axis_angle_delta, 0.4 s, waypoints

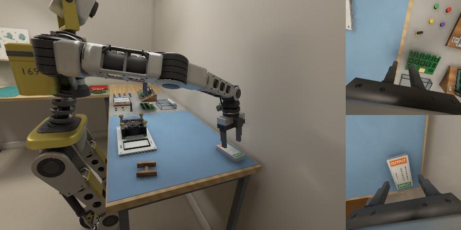R 632 -262 67, 14 -13 -98, 98 18 11, 76. L 369 350 153, 0 0 -100, -2 100 0, 31. Base. Camera 190 -723 399, 32 88 -36, 94 -33 5

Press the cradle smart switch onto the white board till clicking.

right position: 0.0 0.0 -0.6; rotation: 0.44 -0.11 -0.89 0.1
left position: 0.1 0.1 -0.1; rotation: 0.69 -0.09 0.72 0.3
base: 0.0 0.0 0.0
